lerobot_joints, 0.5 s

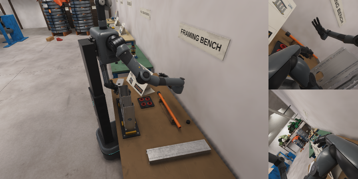R joints 15 43 -12 59 133 -102 -17, 426 -271 328, -65 76 -2, 76 65 1, 96, tips 17 -18 119, 30 111 121, 6 112 122, -19 112 118. L joints 2 28 -99 81 42 47 55, 125 -113 167, -27 -96 0, -96 27 -1, 96, tips 17 18 119, 30 -111 121, 6 -112 122, -18 -112 118. Torso joints 889. Base. Camera -285 -1155 984, 37 73 -57, 88 -47 -3
{"right_j1.pos": 15.3, "right_j2.pos": 43.1, "right_j3.pos": -11.6, "right_j4.pos": 59.2, "right_j5.pos": 133.0, "right_j6.pos": -102.0, "right_j7.pos": -16.9, "right_grip.pos": 100, "right_thumb_x.pos": 17.3, "right_thumb_y.pos": -17.9, "right_thumb_z.pos": 119.4, "right_index_x.pos": 29.6, "right_index_y.pos": 111.0, "right_index_z.pos": 120.6, "right_middle_x.pos": 5.6, "right_middle_y.pos": 111.9, "right_middle_z.pos": 122.1, "right_ring_x.pos": -18.5, "right_ring_y.pos": 112.2, "right_ring_z.pos": 118.2, "left_j1.pos": 2.0, "left_j2.pos": 28.2, "left_j3.pos": -98.9, "left_j4.pos": 81.3, "left_j5.pos": 42.1, "left_j6.pos": 47.1, "left_j7.pos": 55.1, "left_grip.pos": 100, "left_thumb_x.pos": 17.1, "left_thumb_y.pos": 17.7, "left_thumb_z.pos": 119.3, "left_index_x.pos": 29.6, "left_index_y.pos": -111.0, "left_index_z.pos": 120.9, "left_middle_x.pos": 5.6, "left_middle_y.pos": -112.1, "left_middle_z.pos": 122.1, "left_ring_x.pos": -18.5, "left_ring_y.pos": -111.9, "left_ring_z.pos": 118.4, "t1.pos": 888.9, "forward.pos": 0.0, "left.pos": 0.0, "turn_left.pos": 0.0}

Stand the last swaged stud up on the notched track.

{"right_j1.pos": 15.3, "right_j2.pos": 43.1, "right_j3.pos": -11.6, "right_j4.pos": 59.2, "right_j5.pos": 133.0, "right_j6.pos": -102.0, "right_j7.pos": -16.9, "right_grip.pos": 100, "right_thumb_x.pos": 17.4, "right_thumb_y.pos": -18.1, "right_thumb_z.pos": 119.4, "right_index_x.pos": 29.3, "right_index_y.pos": 111.5, "right_index_z.pos": 120.8, "right_middle_x.pos": 5.6, "right_middle_y.pos": 112.0, "right_middle_z.pos": 122.0, "right_ring_x.pos": -18.0, "right_ring_y.pos": 111.6, "right_ring_z.pos": 118.0, "left_j1.pos": 2.0, "left_j2.pos": 28.4, "left_j3.pos": -98.9, "left_j4.pos": 81.3, "left_j5.pos": 42.1, "left_j6.pos": 47.2, "left_j7.pos": 55.2, "left_grip.pos": 100, "left_thumb_x.pos": 17.1, "left_thumb_y.pos": 17.9, "left_thumb_z.pos": 119.9, "left_index_x.pos": 30.0, "left_index_y.pos": -111.0, "left_index_z.pos": 120.8, "left_middle_x.pos": 5.6, "left_middle_y.pos": -112.2, "left_middle_z.pos": 122.0, "left_ring_x.pos": -18.6, "left_ring_y.pos": -112.1, "left_ring_z.pos": 118.3, "t1.pos": 888.9, "forward.pos": 0.0, "left.pos": 0.0, "turn_left.pos": 0.0}
